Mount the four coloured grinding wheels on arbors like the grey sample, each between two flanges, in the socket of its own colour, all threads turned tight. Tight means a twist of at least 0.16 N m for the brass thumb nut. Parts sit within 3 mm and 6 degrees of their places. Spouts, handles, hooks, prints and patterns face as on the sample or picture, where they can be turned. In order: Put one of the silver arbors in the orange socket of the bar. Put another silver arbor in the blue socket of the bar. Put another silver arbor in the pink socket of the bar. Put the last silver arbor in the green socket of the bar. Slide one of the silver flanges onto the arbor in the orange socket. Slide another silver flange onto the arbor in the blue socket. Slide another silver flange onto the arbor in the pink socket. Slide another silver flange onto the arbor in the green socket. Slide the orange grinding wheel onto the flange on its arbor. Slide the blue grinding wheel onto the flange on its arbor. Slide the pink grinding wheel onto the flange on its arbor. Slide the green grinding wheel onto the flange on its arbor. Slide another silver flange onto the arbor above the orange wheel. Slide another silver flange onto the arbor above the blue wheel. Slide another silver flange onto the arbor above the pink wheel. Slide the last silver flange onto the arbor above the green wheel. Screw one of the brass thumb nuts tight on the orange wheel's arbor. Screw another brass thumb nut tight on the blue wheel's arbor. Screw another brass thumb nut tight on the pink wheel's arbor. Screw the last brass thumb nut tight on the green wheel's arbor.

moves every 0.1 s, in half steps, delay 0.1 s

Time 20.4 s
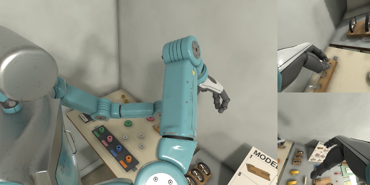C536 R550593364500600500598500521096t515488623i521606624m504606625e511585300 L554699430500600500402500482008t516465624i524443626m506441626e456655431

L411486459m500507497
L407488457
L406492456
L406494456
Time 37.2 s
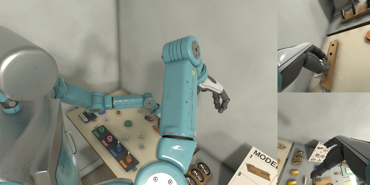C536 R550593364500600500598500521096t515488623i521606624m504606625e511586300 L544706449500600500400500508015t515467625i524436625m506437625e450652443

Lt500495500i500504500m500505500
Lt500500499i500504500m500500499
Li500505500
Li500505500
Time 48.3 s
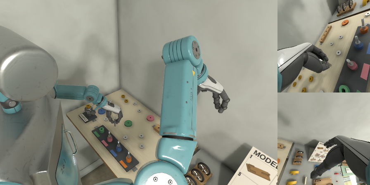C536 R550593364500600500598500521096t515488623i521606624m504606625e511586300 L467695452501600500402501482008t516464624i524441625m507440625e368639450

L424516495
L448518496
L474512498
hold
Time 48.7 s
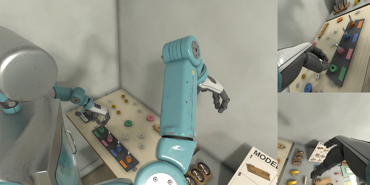C536 R550593364500600500598500521096t515488623i521606624m504606625e511586300 L453698451500600500402500482008t516464624i524441625m507440625e358633443

hold
hold
L500502500
hold
L499504502
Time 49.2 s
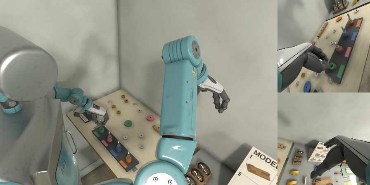C536 R550593364500600500598500521096t515488623i521606624m504606625e511586300 L452698451500600500402500482008t516464624i524441625m507440625e358634443

L500506500
L500510500
L500510500
L500510500
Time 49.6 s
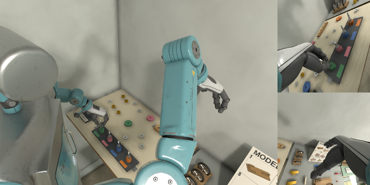C536 R550593364500600500598500521096t515488623i521606624m504606625e511586300 L452700451500600500402500482008t516464624i524441625m507440625e358634443

L500510500
L500510500
L500510500
L500510500
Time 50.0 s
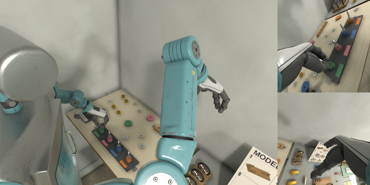C536 R550593364500600500598500521096t515488623i521606624m504606625e511586300 L452702451500600500402500482008t516464624i524441625m507440625e359635443

L500510500i499504499m499506498
L500508500
L500508500
L500508500
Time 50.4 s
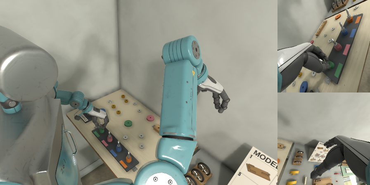C536 R550593364500600500598500521096t515488623i521606624m504606625e511586300 L452704451500600500402500482008t516464624i524441625m506440625e359636442

hold
hold
hold
Lt500496499i499502500m500503499
Lt500499500i500501500m500501500
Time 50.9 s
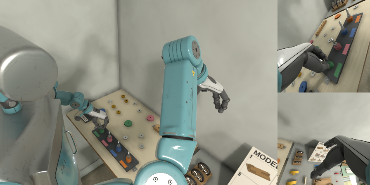C536 R550593364500600500598500521096t515488623i521606624m504606625e511586300 L452704451500600500402500482008t516464624i524441625m506440625e359636442

Lt500501500i500499500m500499500
L500498500t500501500i500498500m500498500
L500478500t500502500i500497500m500497500
L500456500t500503500i500497500m500497500
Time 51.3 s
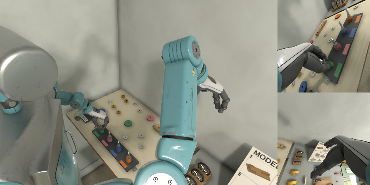C536 R550593364500600500598500521096t515488623i521606624m504606625e511586300 L452703451500600500402500482012t516466624i524439625m506438625e359636442

L500444500t500507500i500494500m500495500
L504444497e494492499
L521450490t500505500m500497500e509518496
L537458485e525530508
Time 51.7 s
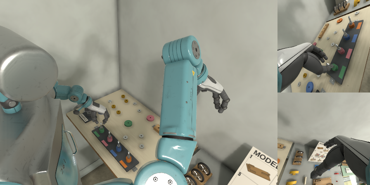C536 R550593364500600500598500521096t515488623i521606624m504606625e511585300 L454691451500600500402500482024t515472624i524433625m506434625e358634443

L542476483
L537492485
L522500491
L508500497
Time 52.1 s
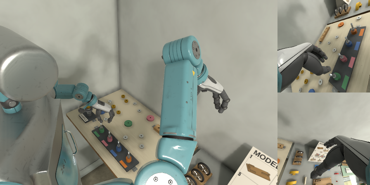C536 R550593364500600500598500521096t515488623i521606624m504606625e511586300 L461688448500600500402500482025t515473624i524433625m506433625e365639446

hold
hold
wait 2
Lt500501500i500498500
Lt499508501i499490502m500506496
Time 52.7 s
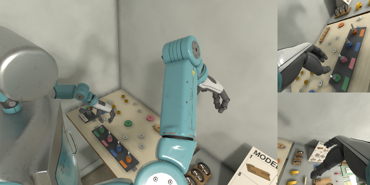C536 R550593364500600500598500521096t515488623i521606624m504606625e511585300 L461688448500600500402500482026t515473624i524432625m506433625e365639446

Lt499522502i497477502m499521478
Lt500528501i495469500m499523461
Lt501528498i495472496m501514458
Lt501520497i494484496m501504475
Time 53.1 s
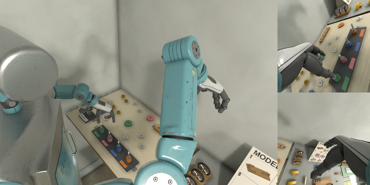C536 R550593364500600500598500521096t515488623i521606624m504606625e511586300 L461688448500600500402500482057t515501626i519400626m505457587e365639446

Lm501501490
Lm500500495
hold
L509498496t500495501i500505501
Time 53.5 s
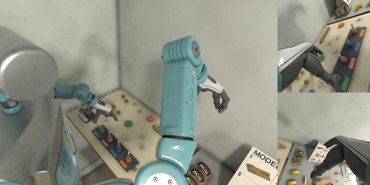C536 R550593364500600500598500521096t515488623i521606624m504606625e511586300 L461688448500600500402500482071t516512623i515394624m506457575e365639446

L527498487500504500500t500489501i500511501
L546500481500508500500t500486500i500511501
L557508477500508500500t500487496i500512496
L559516476500508500500t500489490i500513487
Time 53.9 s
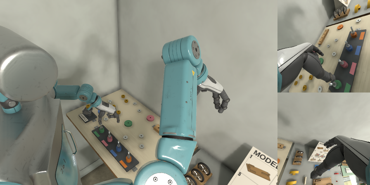C536 R550593364500600500598500521096t515488623i521606624m504606625e511585300 L469689444500600500401500486049t516497623i516408625m506457575e373643451

L560520475498510499500t500487484i500514483
L560522475498510499500t500490486i501511487
L558524474500510500500t500489491i501509494
L558526474501508498500t500498499i500500501m500500499
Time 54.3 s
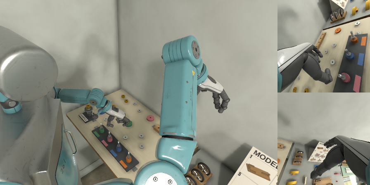C536 R550593364500600500598500521096t515488623i521606624m504606625e511585300 L482694439499600500400499493027t516483607i516425608m506457575e387650453

L558526474501508498500t500498499i500501500m501500500
L557528476498508499500t500501499i500501499
L557528476498510499500t500497499i501505498m500500499
L557530476500510500500t501496500i501503500m499500500
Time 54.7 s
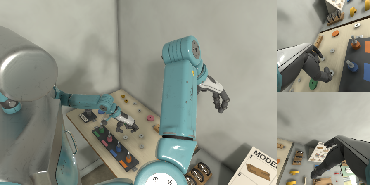C536 R550593364500600500598500521096t515488623i521606624m504606625e511585300 L494699434500600500400500499024t516481606i517427607m507457574e399657451

L555530476500508500500t500499500i500501500
L555532476501508498500
L554534478501508498500t500502500i500501500
L549536480498506499500t500499499i500503499m500500499
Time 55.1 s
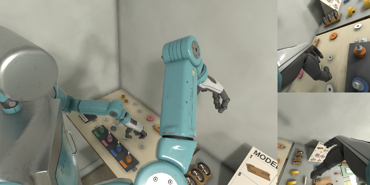C536 R550593364500600500598500521096t515488623i521606624m504606625e511585300 L505706429500600500400500505022t516480607i517428607m506457574e411662447

L538536483498506499500t501496499i501505499m501500497
L524528488t500498500i500499500m501500500
L512514495m500500501
hold
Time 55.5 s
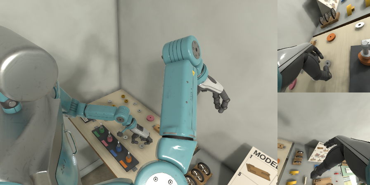C536 R550593364500600500598500521096t515488623i521606624m504606625e511585300 L511712426500600500400500508019t517477606i517430607m506457573e416663444

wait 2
L498502499
L498506499
L500508500
L500510500
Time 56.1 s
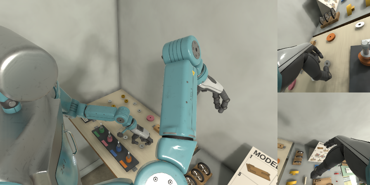C536 R550593364500600500598500521096t515488623i521606624m504606625e511586300 L511713426500600500400500508020t516478606i517429607m506457574e416664443

L500510500
L500510500
L500510500
L500510500
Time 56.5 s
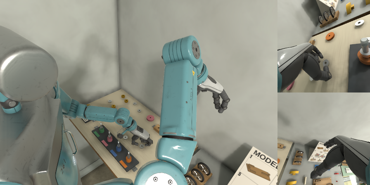C536 R550593364500600500598500521096t515488623i521606624m504606625e511586300 L511715426500600500400500508020t516478606i517429607m506457574e416664443

L500510500
L500508500
L500508500
L500510500
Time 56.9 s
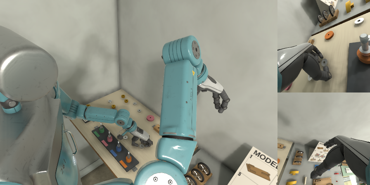C536 R550593364500600500598500521096t515488623i521606624m504606625e511586300 L511717426500600500400500508020t516478606i517429607m506457574e416664442

L500512500
L500510500
L500500500
hold
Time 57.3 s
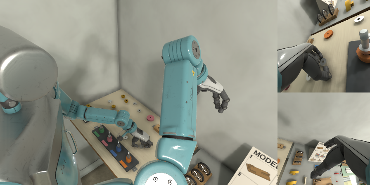C536 R550593364500600500598500521096t515488623i521606624m504606625e511585300 L511718426500600500400500508020t516478606i517429607m506457574e416665442

Li500500501
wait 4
Lt501495500i500505500
hold
Li501505500
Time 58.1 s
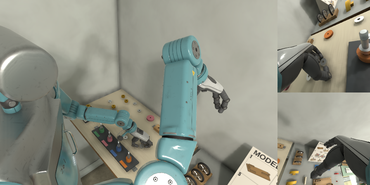C536 R550593364500600500598500521096t515488623i521606624m504606625e511586300 L511718426500600500400500508017t517476606i517431608m506457574e416665442

Li500505500
Lt500498500i500505500
Li500505500
Lt500501500i500501500
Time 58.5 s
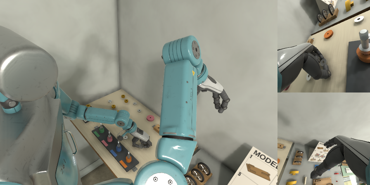C536 R550593364500600500598500521096t515488623i521606624m504606625e511585300 L511718426500600500400500508011t517473607i518436608m506457574e416665442

L498498499t500499499i500502499m500500499
L496484495t501496498i501504498m500500497
L492466489502500501500
L480450474t500494498i501506498m500500497
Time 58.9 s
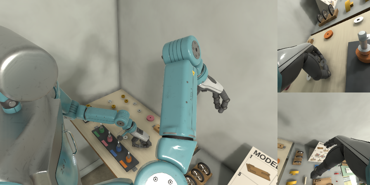C536 R550593364500600500598500521096t515488623i521606624m504606625e511586300 L510716425500600500400500508010t518472606i518437608m506457572e415664442

L466440456m500500497
L458436442m500500497
L454438436t500495498i501507497m500500497
L452446435m500500497
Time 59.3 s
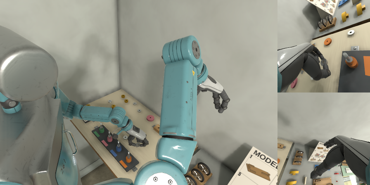C536 R550593364500600500598500521096t515488623i521606624m504606625e511585300 L503703416500600501400500508009t517471606i518436608m506457568e411665441

L455458439
L465478450m500500497
L476496468
L489504483
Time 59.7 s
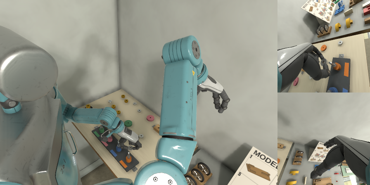C536 R550593364500600500598500521096t515488623i521606624m504606625e511586300 L495696404500600501400500508010t518471607i518436608m506457565e407667437

L496502494m500499498
hold
hold
hold
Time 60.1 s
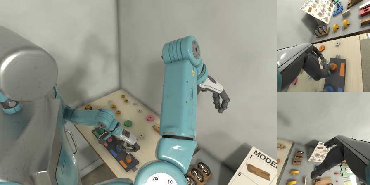C536 R550593364500600500598500521096t515488623i521606624m504606625e511586300 L494696403500600500400500508010t518471607i518436608m506456562e407667437

L502502501
L503506499
L503508499
L500510500
L500512500
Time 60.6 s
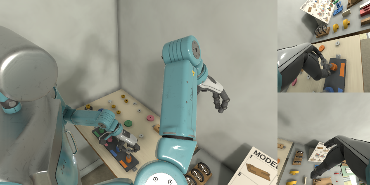C536 R550593364500600500598500521096t515488623i521606624m504606625e511586300 L494698403500600500400500508010t518471607i518436608m506456562e407667436

L500512500
L500512500
L500512500
L500510500
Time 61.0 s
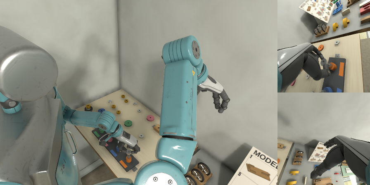C536 R550593364500600500598500521096t515488623i521606624m504606625e511586300 L494700403500600500400500508010t518471607i518436608m506456562e406667436

L500510500
L500512500
L500512500
L500512500
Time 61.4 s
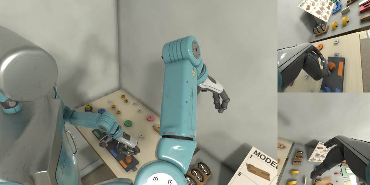C536 R550593364500600500598500521096t515488623i521606624m504606625e511586300 L494703403500600500400500508010t518471607i518436608m506456562e405667436

L500512500
L498512499
L498512499
L500510500
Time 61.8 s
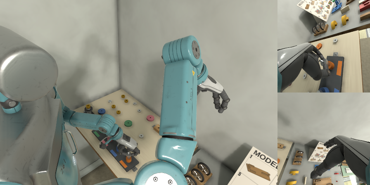C536 R550593364500600500598500521096t515488623i521606624m504606625e511586300 L494705403500600500400500508010t518471607i518436608m506456562e405668435

L502508501
hold
hold
hold
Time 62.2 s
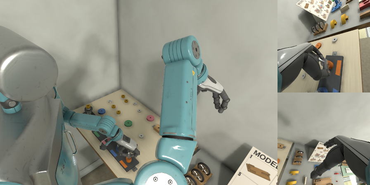C536 R550593364500600500598500521096t515488623i521606624m504606625e511586300 L494706403500600500400500508010t518471607i518436608m506456562e405668435

Lt500498499i501504498
Lt499500500i500501500
Lt500501500i500499500
L500496500t500502500i500498500
L500476500t500503501i500497500
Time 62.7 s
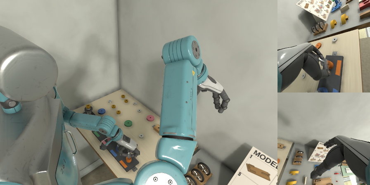C536 R550593364500600500598500521096t515488623i521606624m504606625e511586300 L494706403500600500400500508011t517472607i517435608m506456562e405668435

L499456502t500504501i500497500
L503454508t499505500i499494500m500501504
L508464520i499495499m500502507
L518482543m500502507
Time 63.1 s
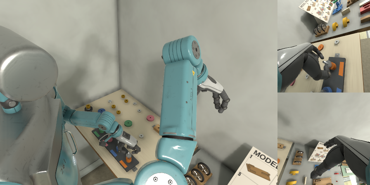C536 R550593364500600500598500521096t515488623i521606624m504606625e511586300 L495699404500600500400500508018t517477607i517430608m506456565e407667438

L526500567t500500499m500500506
L535514585m500499505
L538522593
L537530595
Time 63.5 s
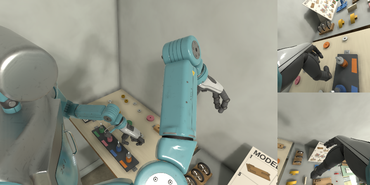C536 R550593364500600500598500521096t515488623i521606624m504606625e511586300 L501699419500600500400500508020t517478606i517428607m506457573e410662446

L538534593m500500501
L536538588
L530540581
L523538561
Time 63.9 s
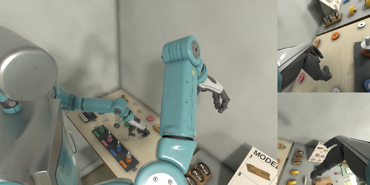C536 R550593364500600500598500521096t515488623i521606624m504606625e511586300 L508706438499600500400499508020t517478606i517428607m506457574e414658451

L514534539
L507520517
L502508505
hold
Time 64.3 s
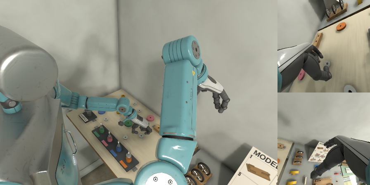C536 R550593364500600500598500521096t515488623i521606624m504606625e511586300 L511712445500600500400500508020t517478606i517428607m506457574e416658451

hold
L501510498
L501520498
L501524498
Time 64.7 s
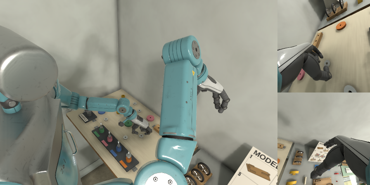C536 R550593364500600500598500521096t515488623i521606624m504606625e511586300 L511714445500600500400500508020t517478606i517428607m506457574e416658451

L500522500
L500516500
L500512500
L500506500
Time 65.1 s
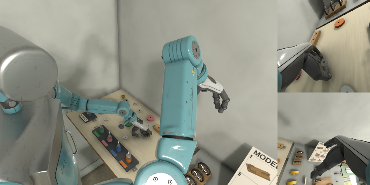C536 R550593364500600500598500521096t515488623i521606624m504606625e511586300 L511718445500600500400500508020t517478606i517428607m506457574e416659450

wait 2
Lt501495500i501504500
hold
Li500504500
Lt500498500i500504501
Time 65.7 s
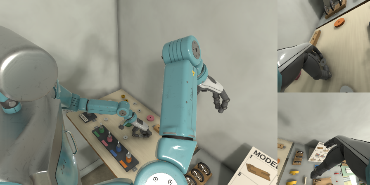C536 R550593364500600500598500521096t515488623i521606624m504606625e511586300 L511718445500600500400500508014t518474606i518432607m506457574e416659450

Li500504501
Lt500499500i501505500
Lt500497500i501505500
L498500499t500501500i500501500
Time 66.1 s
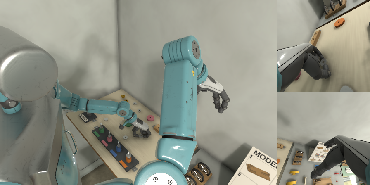C536 R550593364500600500598500521096t515488623i521606624m504606625e511586300 L511718445500600500400500508011t517472606i518436608m506457574e416659450

L494486495t500498499i500502499m500500499
L488470489t500496498i500504498m500500497
L472456476t501495498
L454450463t501494498i501506498m500500497
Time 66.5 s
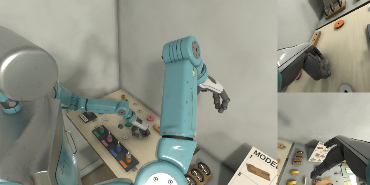C536 R550593364500600500598500521096t515488623i521606624m504606625e511586300 L509714443500600500400500508010t517471606i518436608m506457572e413658451

L441448452m500500497
L435448447m500500497
L433452446m500500497
L433456443
